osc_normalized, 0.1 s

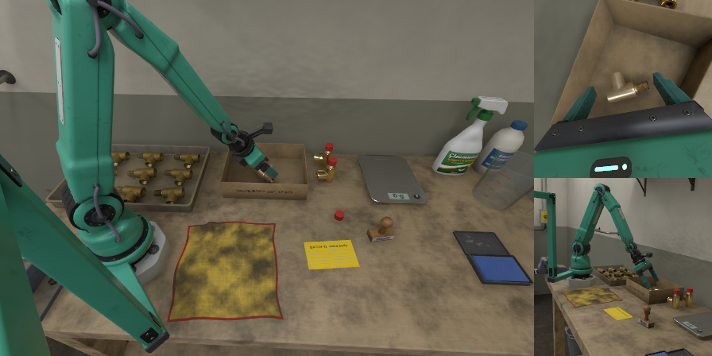R 440 -8 68, 59 -1 -81, -16 -98 -11, 100. Camera 35 -460 590, 48 53 -70, 74 -68 0

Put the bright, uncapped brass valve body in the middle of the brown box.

[-0.014, 0.000, 0.132, 0.001, -0.055, 0.000, -0.82]
